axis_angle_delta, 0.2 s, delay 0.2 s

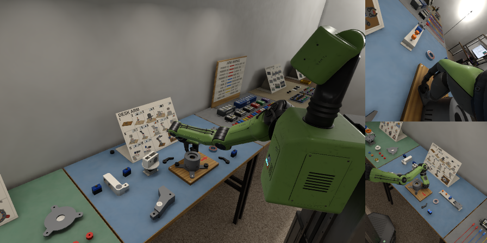R 394 -549 39, -13 15 -98, -72 -69 -1, 4, tips 3 34 124, 23 61 126, 7 44 70, -10 41 62. Base. Camera 312 532 826, 12 -88 -46, -98 -17 6

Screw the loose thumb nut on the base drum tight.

position: 0.0 0.1 0.1; rotation: 0.41 0.35 -0.85 0.2; gripper: 0.0; thumb: 1.7 1.0 -0.3; index: -0.6 -1.0 -0.4; middle: 0.0 0.0 0.0; ring: 0.0 0.0 0.0
base: 0.0 0.0 0.0
